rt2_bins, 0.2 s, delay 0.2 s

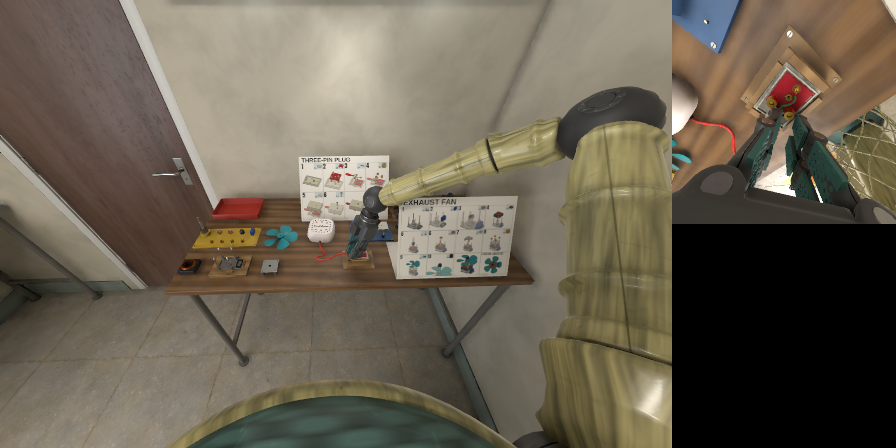R 697 -127 71, -10 28 -96, -94 -34 0, 17. Camera 134 -8 709, 75 -7 -66, -9 -100 0

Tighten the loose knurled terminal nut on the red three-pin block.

0 125 124 128 126 128 211 216
